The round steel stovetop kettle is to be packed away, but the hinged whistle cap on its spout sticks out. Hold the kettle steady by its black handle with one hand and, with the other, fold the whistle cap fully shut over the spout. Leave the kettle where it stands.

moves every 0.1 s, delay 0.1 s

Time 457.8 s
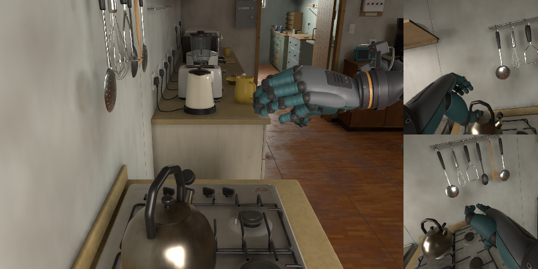C521 R553573460439551439421469553040t551587577i526639603m504645610r492530567l486528581e640553530 L527548402435564540575563521052t515487624i521420626m504420625r488418622l472416609e601581348

R479508478507486507500r499502496l503501497e482517489 L469519496490506509500
R479508478507485507500r499502496l503502497e482531490 L470520497490506509500
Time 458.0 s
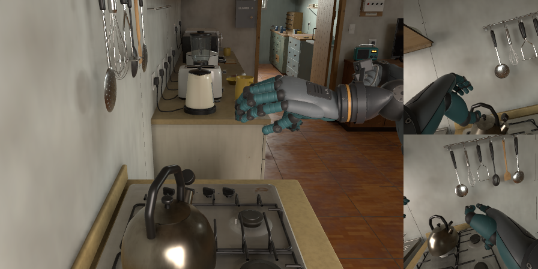C521 R548576454444551435418462542040t551587577i526639603m504645610r491531565l486527579e636557528 L519552402433563539571569512053t515487624i521420625m504419625r488418622l472416609e603584348

R480508479507485507500r499503496l502502497e482534488 L470520498490506508500
R480509479506486507500r499503497l502502497e482524484 L470520499489506508500
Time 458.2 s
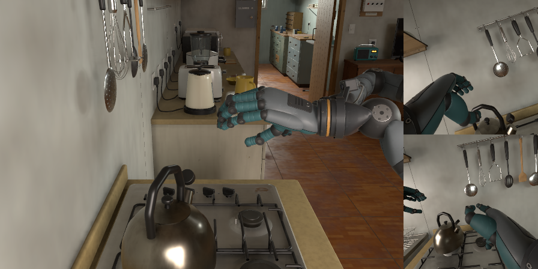C521 R543578449449553432415456529040t551587577i526639603m504645610r491533563l486528577e632564526 L512557401431562537568574503053t515487624i521420625m504419625r488418622l472416609e603585348

R481509478506486507500r499503497l502502497e482515481 L471520500489506508500
R483509479507486507500r499503497l502501497e483510479 L473519500490505508500e494493499
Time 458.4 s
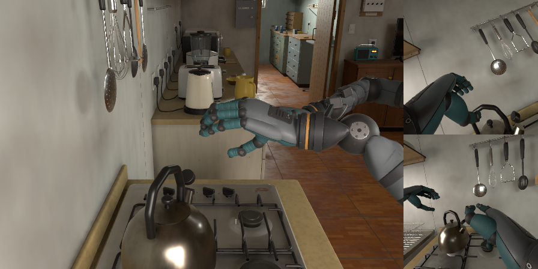C521 R538580444454554429415450517040t551587577i526639603m504645610r490535561l486528575e628567522 L504561401429561535563578493053t515487624i521420625m504419625r488418622l472416609e601585349

R485509482507487506500l502501497e485505479 L476516501491505508500e492490499
R489507486505488506500r500501498l502501497 L482512502492505507500e491491500
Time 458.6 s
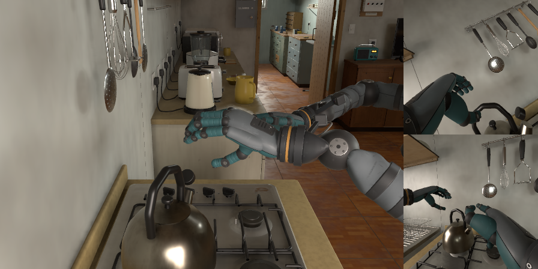C521 R534583440460556428416446505040t551587577i526639603m504645610r490537560l487529573e625568517 L498565401426559533557580485053t515487624i521420625m504419625r488418622l472416609e600582348

R493504490504491505500l501502497 L488508501493504505500e493494500
R498502495503495503500l501502497 L495503501496502503500e495495500
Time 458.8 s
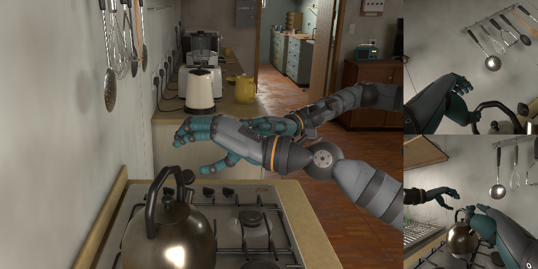C521 R532584437463557427418443496040t551587577i526639603m504645610r490538559l487529572e623568514 L495567402425558533554582478053t515487624i521420625m504419625r488418622l472416609e598581348

Rl501502497 Le498499500
Rt500499500l501502497
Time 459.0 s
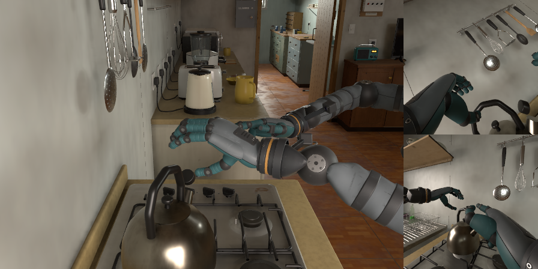C521 R532584437464558427419442494040t551587577i526639603m504645610r490538558l486530570e622567514 L494568402425557532553582477053t515487624i521420625m504419625r488418622l472416609e598580348

Rl501501497 L502499500
Rl501501497
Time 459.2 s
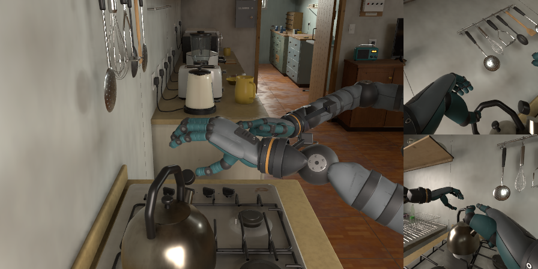C521 R532584437464557427419442495040t551587577i526639603m504645610r490539558l486530570e622567514 L495567402425557532552582477053t515487624i521420625m504419625r488418622l472416609e598581348

Rl501501497
hold
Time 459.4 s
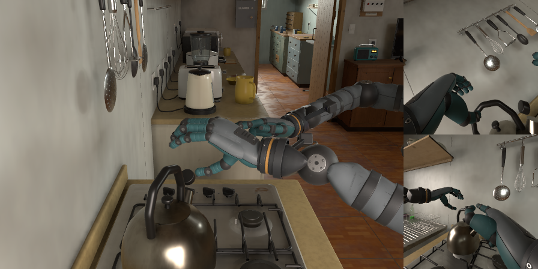C521 R532584437464557427419442495041t551586577i526639603m504645610r491539558l486530568e622567514 L494568402425557532553582477053t515487624i521420625m504419625r488418622l472416609e598581348

Rl501502497 L503498501
Rl501502497
Rl501502497
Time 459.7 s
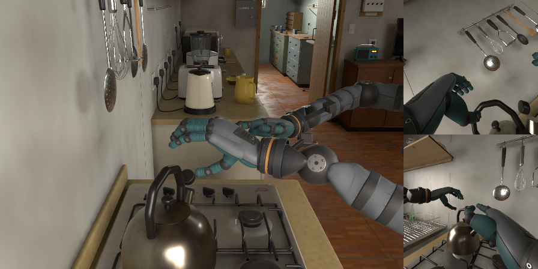C521 R532584437464557427419442495041t551586577i526639603m504645610r491539558l486531568e622567514 L495567402425557532553582477053t515487624i521420625m504419625r488418622l472416609e598581348

Rl501502497
Rl501502497 Lt500499500i500501500m500501500
Rl500502497 L497504502t500495500i500505500m500505500r500505500l500504500
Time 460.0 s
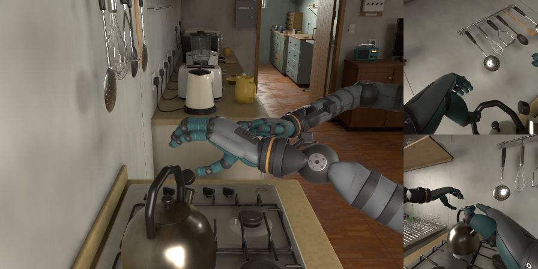C521 R532584437464557427419442495041t551586577i526639603m504645610r491539558l486532566e622567514 L495567402425557532553582477053t515487624i521420626m504419625r488418622l472416609e598581348

Rl500502497 L488511505
Rl500501496 L479518508t500495500i500505500m500505500r500505500l500504500
